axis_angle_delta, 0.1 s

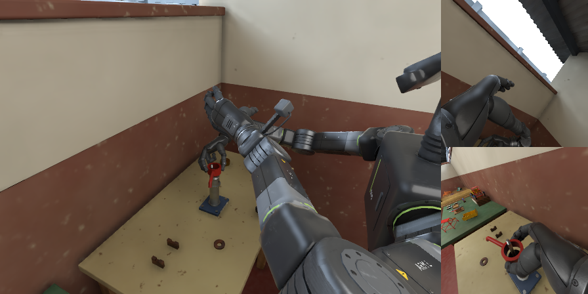R 590 -106 188, -40 64 -66, 86 52 -1, 47, tips 13 15 124, 23 76 125, 7 78 125, -10 43 56, -22 42 51. L 467 33 519, 25 -97 -2, -90 -23 -38, 96, tips 15 12 123, 21 -106 124, 4 -106 125, -13 -107 122, -28 -104 102. Base. Camera 246 612 724, 35 -80 -49, -91 -41 2

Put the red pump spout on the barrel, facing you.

right position: 0.0 0.0 0.1; gripper: 3.2; thumb: 0.3 2.2 -0.4; index: -0.1 -1.0 -0.2; middle: 0.0 -1.1 -0.2; ring: 0.0 -0.1 0.0; little: 0.0 0.0 0.0
left position: 0.0 0.0 0.0; rotation: 0.59 -0.80 0.05 0.1
base: 0.0 0.0 0.0
